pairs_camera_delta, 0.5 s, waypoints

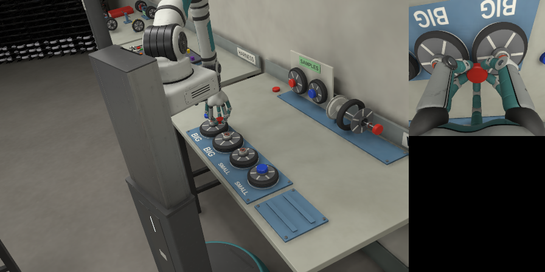R 71 -78 1740, 17 83 53, 59 -51 62, 35, tips 0 -25 146, 25 -8 146, 15 22 146, -15 20 146, -24 -8 146. Base. Camera 957, -17 -83 -53

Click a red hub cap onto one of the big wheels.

position x=-34 y=-15 z=+48 rotation rx=+0.1 ry=+0.2 rz=+0.0 grip=-15 thumb thumb_x=+0 thumb_y=+26 thumb_z=-15 index index_x=-33 index_y=+14 index_z=-24 middle middle_x=-18 middle_y=-33 middle_z=-25 ring ring_x=+21 ring_y=-29 ring_z=-24 little little_x=+36 little_y=+7 little_z=-24 | base forward=+0 left=+0 turn_left=+0.0
